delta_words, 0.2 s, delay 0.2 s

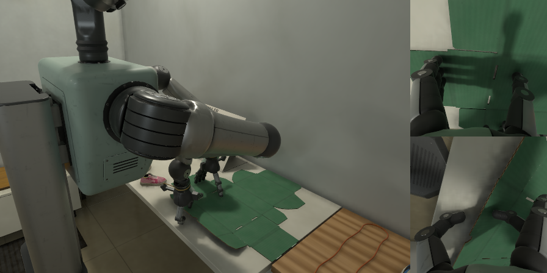R -55 687 879, 9 97 23, 34 -24 91, 45, tips 0 -32 128, 23 101 130, 0 31 130, -23 101 130. L 37 685 1079, -1 100 0, 63 1 -77, 126, tips 0 76 145, 23 -74 147, 0 -74 147, -23 -74 147. Base. Camera 702, 1 38 93, 100 -2 0

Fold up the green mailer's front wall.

R right 44 down 2 near 1 tipaway 0 close 1t500500500i500501499m500499500r500501499 L left 2 down 11 tipaway 1 tipleft 1 close 9t500492503i500504501m500504502r500504502
